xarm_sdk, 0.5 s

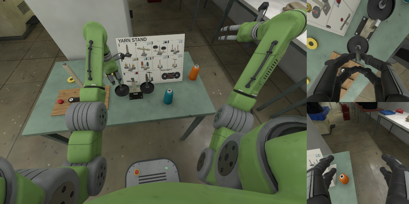R 622 -471 348, 83 -17 -53, -21 -98 -1, 116, tips 18 -66 147, 18 66 147, -18 66 146, -18 -66 147. L 575 147 162, 0 -1 -100, -88 -47 1, 6, tips 18 11 146, 18 -11 146, -18 -5 143, -18 5 143. Base. Camera 103 -10 653, 53 -6 -85, -12 -99 0
right.set_servo_cartesian([622.0, -471.1, 347.9, -179.4, -58.0, -12.6])
right.set_gripper_position(782)
right.move_thumb(18.4, -66.1, 146.6)
right.move_index(18.4, 65.9, 146.6)
right.move_middle(-18.4, 65.8, 146.3)
right.move_ring(-18.4, -65.9, 146.8)
left.set_servo_cartesian([575.0, 146.8, 161.8, 179.7, -0.6, -62.2])
left.set_gripper_position(41)
left.move_thumb(18.4, 11.0, 145.5)
left.move_index(18.4, -11.0, 145.7)
left.move_middle(-18.4, -4.7, 143.2)
left.move_ring(-18.4, 5.5, 143.0)
base.move(0.0, 0.0, 0.0)

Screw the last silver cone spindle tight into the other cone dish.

right.set_servo_cartesian([621.5, -471.3, 347.8, -179.3, -58.0, -12.7])
right.set_gripper_position(785)
right.move_index(18.4, 66.1, 146.6)
right.move_middle(-18.4, 65.2, 146.6)
right.move_ring(-18.4, -65.4, 146.6)
left.set_servo_cartesian([595.2, 145.0, 162.0, 179.9, -0.8, -129.8])
left.set_gripper_position(0)
left.move_thumb(18.2, -8.0, 135.9)
left.move_index(18.4, 17.1, 130.5)
left.move_middle(-18.4, 15.7, 130.8)
left.move_ring(-18.4, -15.0, 131.6)
base.move(0.0, -0.2, 0.0)
